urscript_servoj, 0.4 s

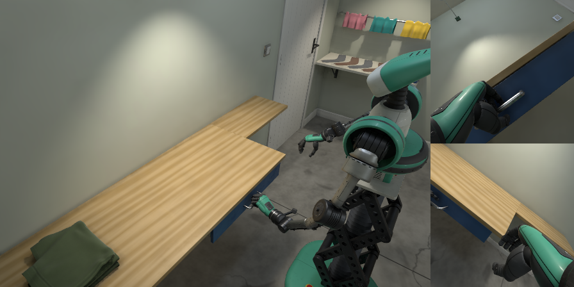R joints 11 67 -54 134 2 -54 75, 347 -157 922, 12 12 -98, 98 12 14, 37, tips 15 21 124, 21 73 126, 4 73 125, -12 73 122, -27 75 109. L joints 8 33 -57 61 -122 -53 166, 450 202 772, 80 -20 -56, -54 14 -83, 9, tips 14 -30 124, 15 -65 126, 6 -43 76, -10 -41 66, -21 -39 59. Torso joints 386. Base. Camera -80 1282 1924, 49 -67 -56, -80 -60 1
servoj([0.1975, 1.1689, -0.9495, 2.3418, 0.0329, -0.9341, 1.3011]) # right
rq_move(156) # right
set_thumb([0.015, 0.021, 0.124]) # right
set_index([0.021, 0.073, 0.126]) # right
set_middle([0.004, 0.073, 0.125]) # right
set_ring([-0.012, 0.073, 0.122]) # right
set_little([-0.027, 0.075, 0.109]) # right
servoj([0.1355, 0.5757, -0.9934, 1.0570, -2.1347, -0.9283, 2.8908]) # left
rq_move(231) # left
set_thumb([0.014, -0.030, 0.124]) # left
set_index([0.015, -0.065, 0.126]) # left
set_middle([0.006, -0.043, 0.076]) # left
set_ring([-0.010, -0.041, 0.066]) # left
set_little([-0.021, -0.039, 0.059]) # left
set_torso([0.386])
set_base([0.000, 0.000, 0.0000])

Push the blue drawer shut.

set_index([0.021, 0.074, 0.125]) # right
set_middle([0.004, 0.073, 0.126]) # right
set_ring([-0.013, 0.073, 0.122]) # right
set_little([-0.028, 0.076, 0.109]) # right
servoj([0.1376, 0.5744, -0.9964, 1.0529, -2.1335, -0.9283, 2.8927]) # left
rq_move(234) # left
set_thumb([0.015, -0.031, 0.124]) # left
set_index([0.014, -0.064, 0.126]) # left
set_middle([0.006, -0.044, 0.078]) # left
set_ring([-0.010, -0.041, 0.065]) # left
set_base([0.000, 0.000, -0.0001])
